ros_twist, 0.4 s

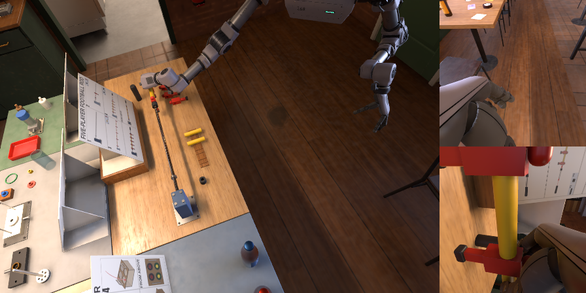R 457 -768 963, -54 -61 -57, 71 -70 7, 15, tips 15 31 124, 22 62 125, 5 61 125, -12 43 56, -28 40 51. L 301 345 915, 29 -42 -86, -35 -88 31, 96, tips 15 12 123, 26 -105 124, 5 -106 125, -16 -106 122, -40 -102 103. Base. Camera 1223 150 1873, -47 -33 -82, -42 90 -11

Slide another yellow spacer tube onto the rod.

right_twist: {linear: {x: 0.000, y: 0.000, z: 0.000}, angular: {x: 0.00, y: 0.00, z: 0.00}}
right_gripper: {position: 0.019}
right_thumb: {thumb_x: -0.006, thumb_y: -0.040, thumb_z: 0.010}
right_index: {index_x: 0.003, index_y: 0.022, index_z: 0.005}
right_middle: {middle_x: 0.000, middle_y: 0.015, middle_z: 0.004}
right_ring: {ring_x: 0.000, ring_y: 0.000, ring_z: 0.000}
right_little: {little_x: 0.000, little_y: 0.000, little_z: 0.000}
left_twist: {linear: {x: 0.000, y: 0.000, z: 0.000}, angular: {x: 0.00, y: 0.00, z: 0.00}}
left_gripper: {position: 0.096}
left_thumb: {thumb_x: 0.000, thumb_y: 0.000, thumb_z: 0.000}
left_index: {index_x: 0.000, index_y: 0.000, index_z: 0.000}
left_middle: {middle_x: 0.000, middle_y: 0.000, middle_z: 0.000}
left_ring: {ring_x: 0.000, ring_y: 0.000, ring_z: 0.000}
left_little: {little_x: 0.000, little_y: 0.000, little_z: 0.000}
cmd_vel: {linear: {x: 0.000, y: 0.000}, angular: {z: 0.000}}
